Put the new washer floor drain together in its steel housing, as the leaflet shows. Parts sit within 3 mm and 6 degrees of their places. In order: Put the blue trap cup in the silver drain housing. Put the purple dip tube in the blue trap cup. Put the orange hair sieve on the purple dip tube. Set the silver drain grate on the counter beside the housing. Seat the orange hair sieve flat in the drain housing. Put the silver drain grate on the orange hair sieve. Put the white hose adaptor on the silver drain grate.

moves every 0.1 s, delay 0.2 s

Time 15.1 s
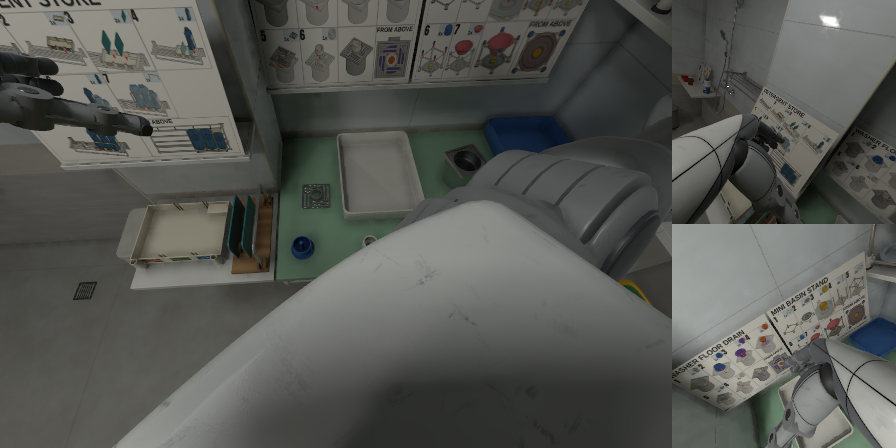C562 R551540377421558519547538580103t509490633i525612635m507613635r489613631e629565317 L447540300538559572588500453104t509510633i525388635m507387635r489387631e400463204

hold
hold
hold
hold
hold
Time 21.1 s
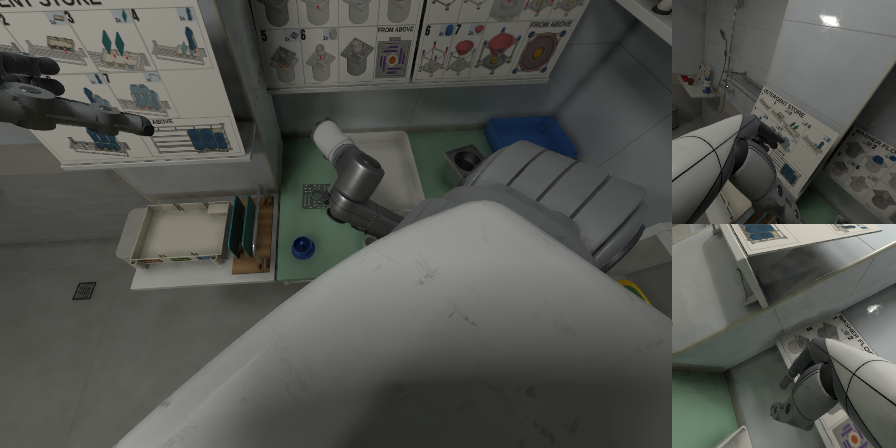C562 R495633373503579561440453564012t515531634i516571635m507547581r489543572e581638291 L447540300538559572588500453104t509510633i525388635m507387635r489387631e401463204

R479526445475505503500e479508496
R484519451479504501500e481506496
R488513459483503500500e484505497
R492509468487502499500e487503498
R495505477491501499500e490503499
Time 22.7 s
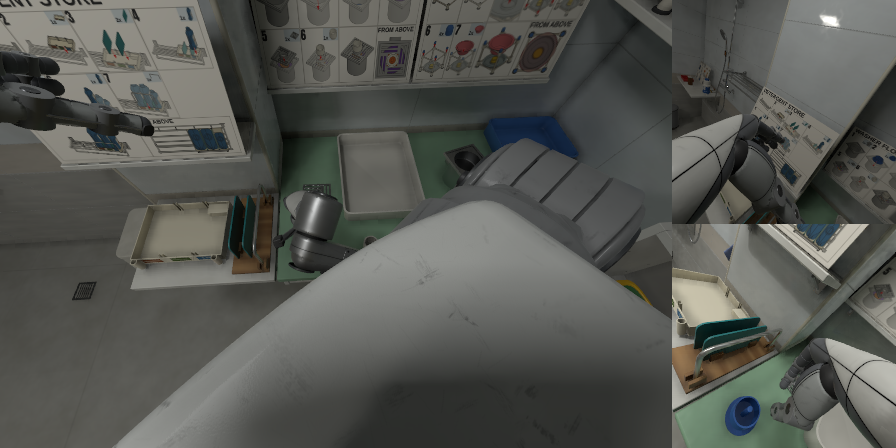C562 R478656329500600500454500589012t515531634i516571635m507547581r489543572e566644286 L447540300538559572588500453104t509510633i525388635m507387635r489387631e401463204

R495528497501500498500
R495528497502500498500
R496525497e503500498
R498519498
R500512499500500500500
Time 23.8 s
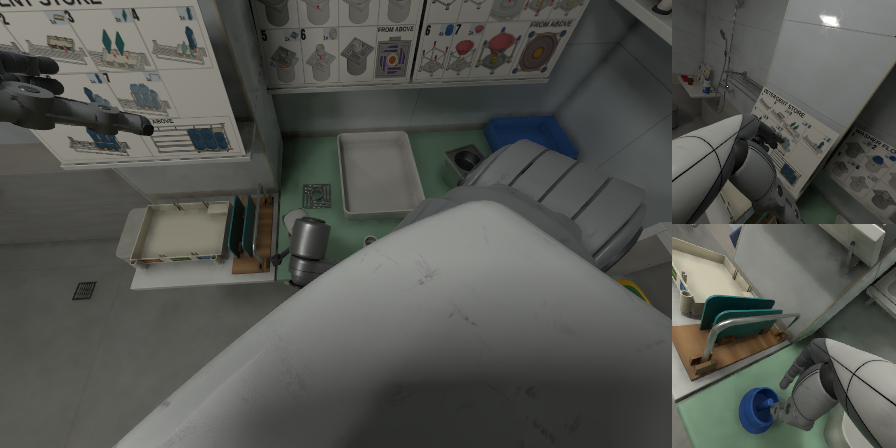C562 R475674328504600502454500589012t515531634i516571635m507547581r489543572e568644282 L447540300538559572588500453104t509510633i525388635m507387635r489387631e401463204

hold
R501499500
R501499501
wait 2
R502508502
R502517504
R502521504
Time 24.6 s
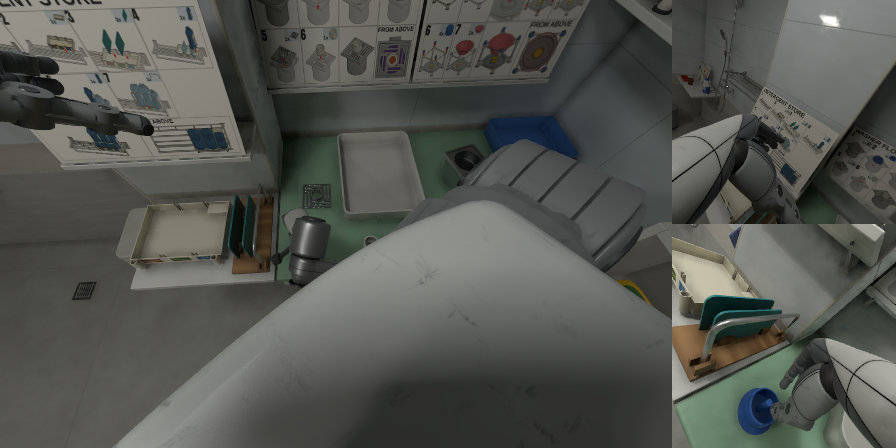C562 R475674328504600502454500589012t515531634i516571635m507547581r489543572e568644282 L447540300538559572588500453104t509510633i525388635m507387635r489387631e401463204

R502519502t501503500i500498500
R502514500t501506500i500495500
R501508499
R501504499t501505500i501495500
Rt501505500i501495500
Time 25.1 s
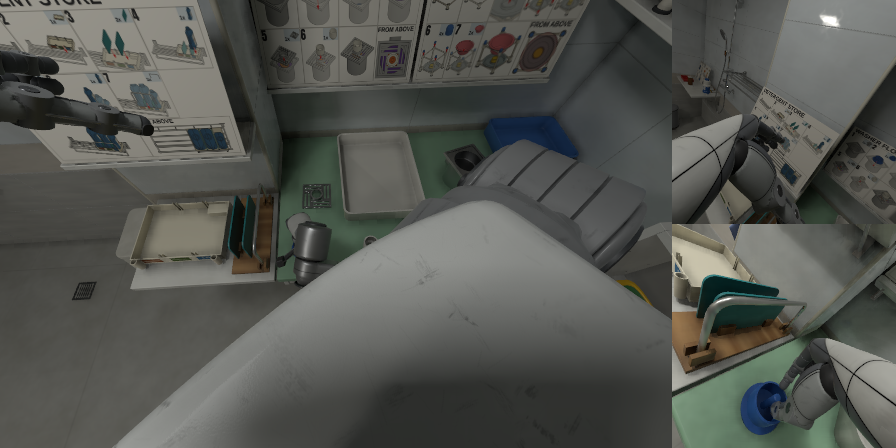C562 R476684330504600502454500589008t516533634i516569636m507547581r489543572e570643282 L447540300538559572588500453104t509510633i525388635m507387635r489387631e401463204

Ri501495500
Rt501505500i500495500
Rt500504498i500496498m500500499r500500499
Rt501508497i501492497m500500497r500500497
Rt501510496i502490496m500500496
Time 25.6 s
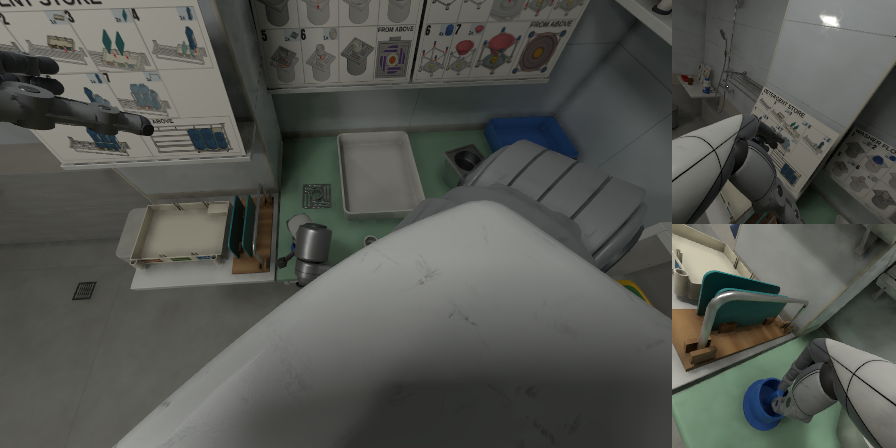C562 R476685330504600502454500589000t516538635i517563636m507547581r489543572e570643282 L447540300538559572588500453104t509510633i525388635m507387635r489387631e401463204

Rt501510497r500500497
Rt501510497i502490497m500500497r500500497
Rt501510497m500500497r500500497
Rt500510497m500500497r500500497
R500498499t500510497m500500497r500501497
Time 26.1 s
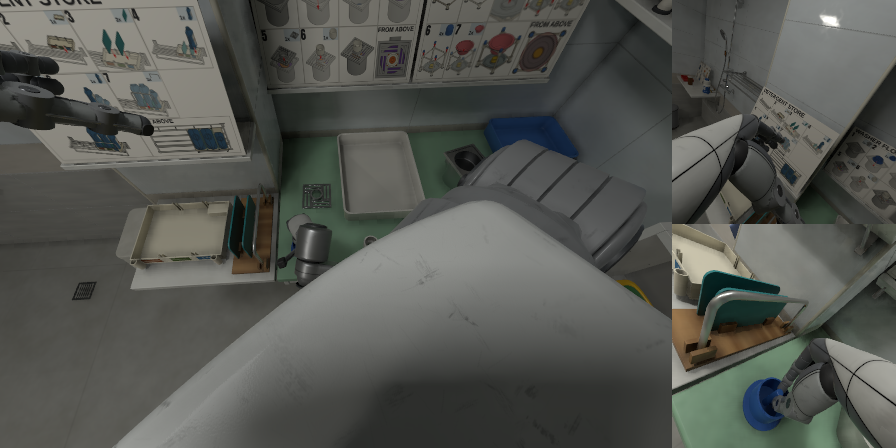C562 R476685330504600502454500589000t517540634i518562635m507547576r489543568e570643281 L447540300538559572588500453104t509510633i525388635m507387635r489387631e401463204

R500496499t500510497m500500497r500501497
R501491500t501510497m500500497r500501497e501499505
R504486501t501510497m500500497r500501497
R510480504500501500500
R518475508500503500500t501510497m500501497r500501499
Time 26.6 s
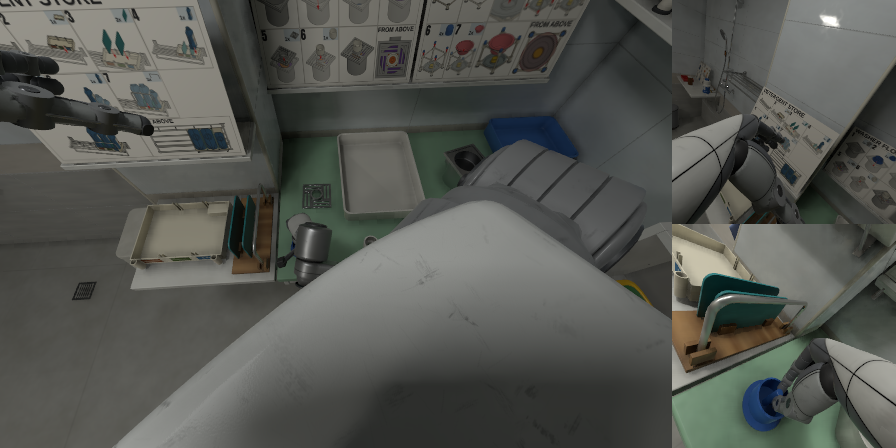C562 R476683330504600502454500589000t517540634i518562636m507547572r489544563e570643282 L447540300538559572588500453104t509510633i525388635m507387635r489387631e401463204

R529472513500505499500
R539472519500508498500t501511497i502488496r500502499e518493506
R546474523499511498500t501513496i502487495e521492505
R551477525499513498500t501513496i502486495e522491503
R553480526499515498500t501513496e521491501
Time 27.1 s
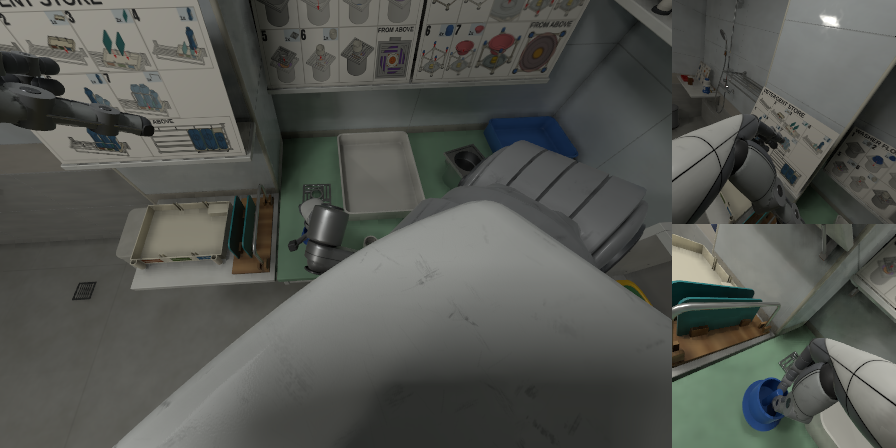C562 R488670336505600502461500592000t517540634i518562636m507548568r489546561e577641284 L447540300538559572588500453104t509510633i525388635m507387635r489387631e401463204

R554482527499517498500t501513495e519491501
R554484527500517497500t501513495e517491502
R554485527500518497500t501513495e515492502
R555487528499519497500t501513496e513493503
R555489528499519497500t501513496e511493505
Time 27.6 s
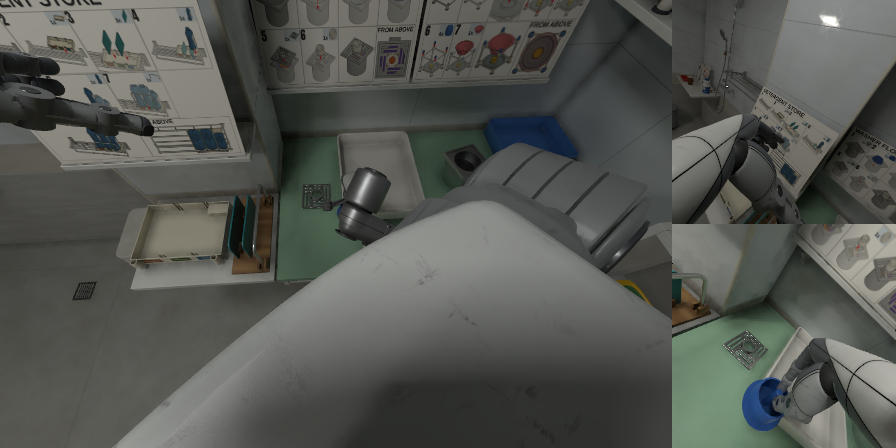C562 R516660350507600497487503599000t517540634i518562635m507548568r489547560e589636284 L447540300538559572588500453104t509510633i525388635m507387635r489387631e400463204

R556490527500519496500e510494506
R556490527500520496500e509494508
R556491528499520497500e507494511
R556492528499519497500e506493512
R556493528500518496500e507493514
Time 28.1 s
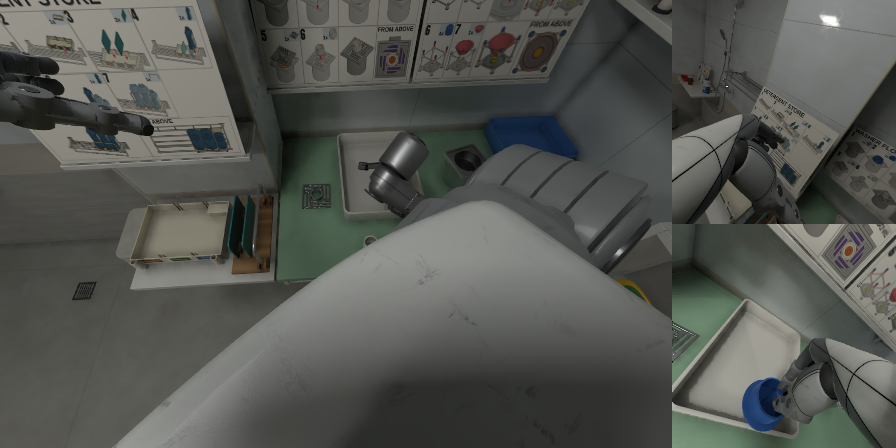C562 R546654365509599492523506597000t517540634i518562635m507548568r489547560e595631286 L447540300538559572588500453104t509510633i525388635m507387635r489387631e400463204

R556493528500518496500e507492515
R556494527500517497500e507491517
R556495527500516497500e508490517
R556496527500515497500e508489518
R556497527500513498500e509487519
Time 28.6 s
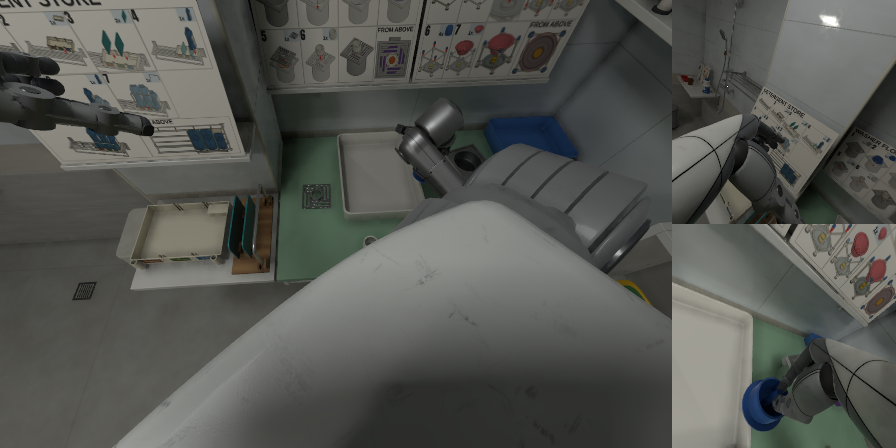C562 R576651381510599486554506584000t517540634i518562635m507548568r489547560e599627293 L447540300538559572588500453104t509510633i525388635m507387635r489387631e400463204

R554499526500511498500e509487518
R550500524501508498500e508487516
R543501520501505498500e508488512
R534503515
R522505509
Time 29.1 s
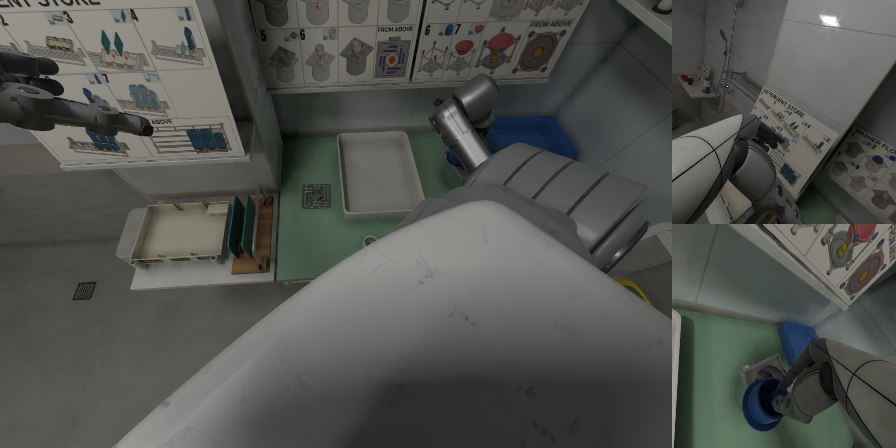C562 R605650395509598483571506570000t517540634i518562635m507548568r489547560e604621302 L447540300538559572588500453104t509510633i525388635m507387635r489387631e400463204

R513505505
R506503502
R502500500
hold
hold
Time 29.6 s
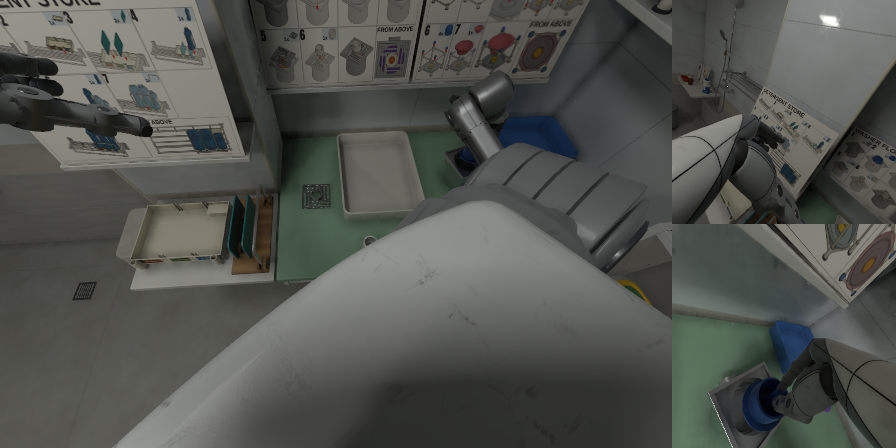C562 R616653401509598483572505569000t517540634i518562635m507548568r489547560e605618305 L447540299538559572588500453104t509510633i525388635m507387635r489387631e400463203

hold
hold
hold
R499499498
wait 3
R499507497
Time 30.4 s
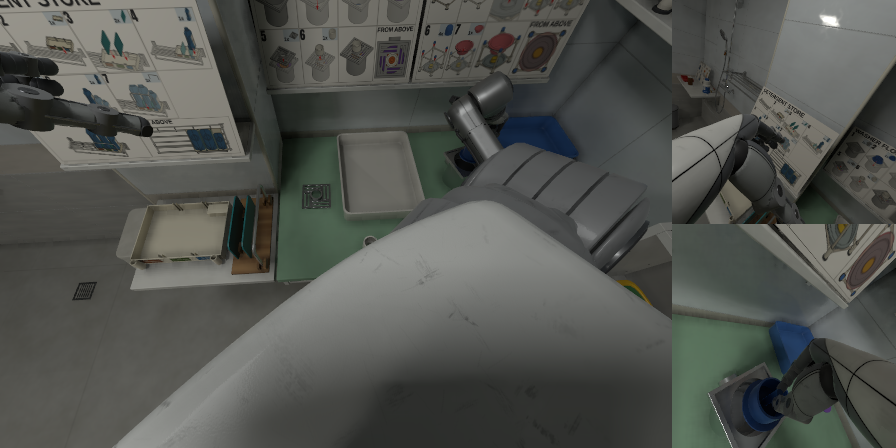C562 R616653401510598483572505569000t517540634i518562635m507548568r489547560e605618305 L447540299538559572588500453104t509510633i525388635m507387635r489387631e400463204

R498516496501500500500
R499522497
R499523498501500500500
R499518499
R500512498
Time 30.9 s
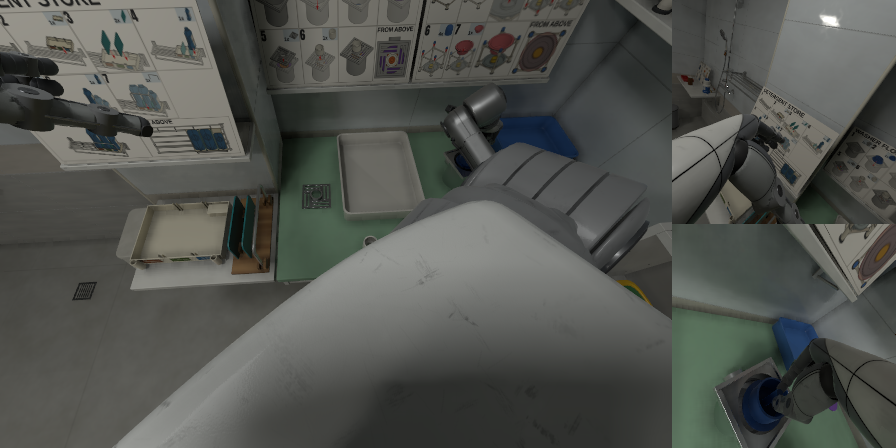C562 R616661400510598484572504569000t517540634i518562635m507548568r489547560e604620303 L447540299538559572588500453104t509510633i525388635m507387635r489387631e400463204

R500507498
R500505499501499500500
R498502501
R497500501
R498500500501500501500
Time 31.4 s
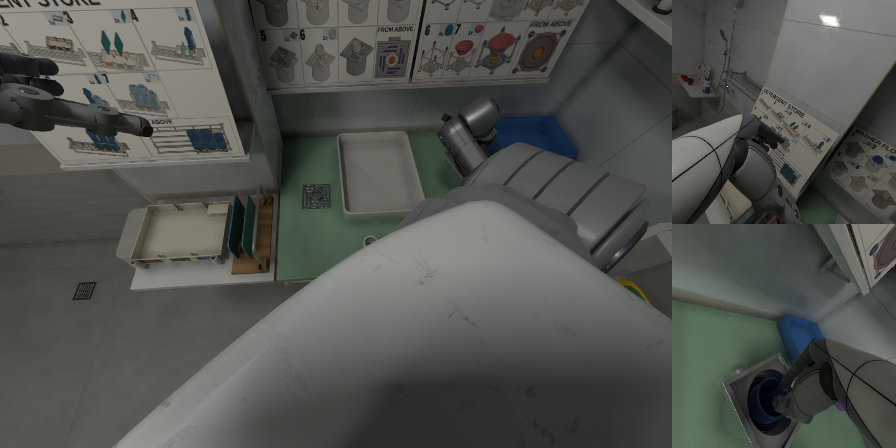C562 R615667400510598485572504570000t517540634i518562635m507548568r489547560e602622302 L447540299538559572588500453104t509510633i525388635m507387635r489387631e400463204

R500502499502500502500
R501504497503500503500
R502506496504500504500
R502509496504500504500
R501513497503500504500
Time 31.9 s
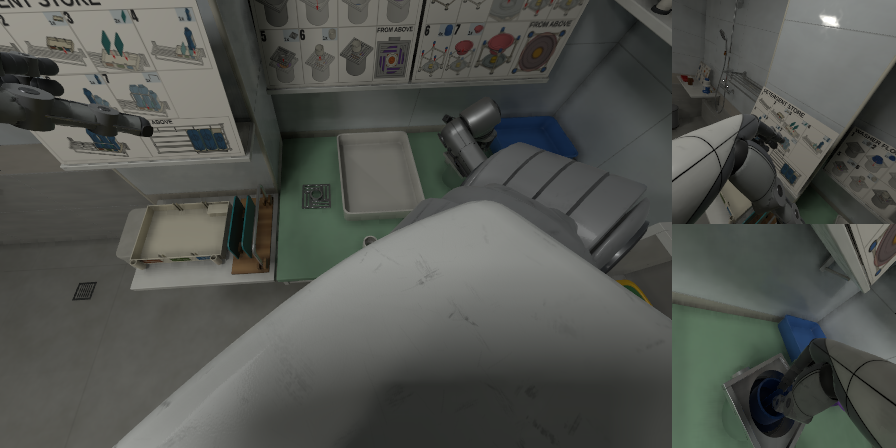C562 R615668401507599488572504570000t517540634i518562636m507548568r489547560e602623301 L447540300538559572588500453104t509510633i525388635m507387635r489387631e400463204

R500518498e498503497
R499522498500500501500e497503499
R499523498t503510497i502484494
R500518499
R500513498
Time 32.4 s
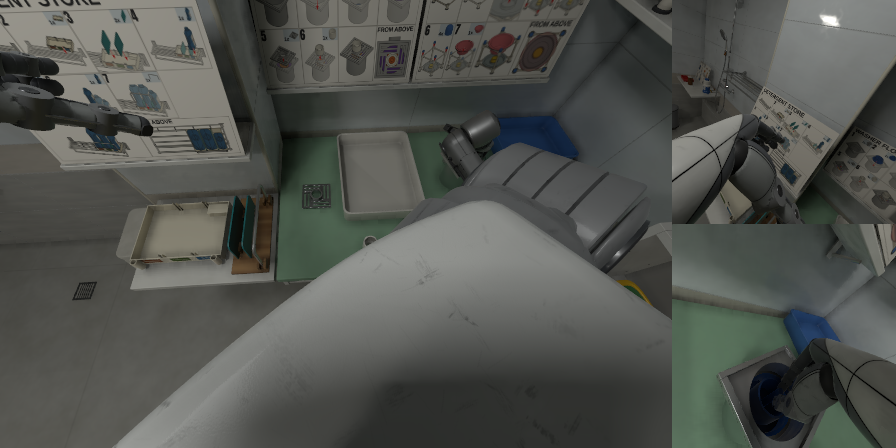C562 R616677400502600491571505570000t517541634i518563636m507548568r489547560e601624298 L447540300538559572588500453104t509510633i525388635m507387635r489387631e400463204

R501510498t503513496i501486495
R502510498
hold
R502500499
hold
